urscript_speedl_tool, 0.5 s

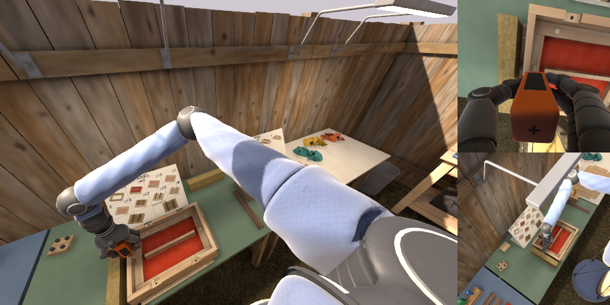R -455 754 283, 1 100 0, 84 -1 55, 36, tips 0 -29 176, 15 30 177, -15 30 177. Base. Camera 930, 0 60 80, 100 0 0

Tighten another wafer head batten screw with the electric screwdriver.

speedl(in_tool([-0.101, 0.032, -0.054, 0.00, 0.00, 0.05]), a=5)
rq_move(220)
set_thumb([0.000, 0.000, 0.000])
set_index([0.000, 0.000, 0.000])
set_middle([0.000, 0.000, 0.000])
set_base([0.000, 0.000, 0.000])
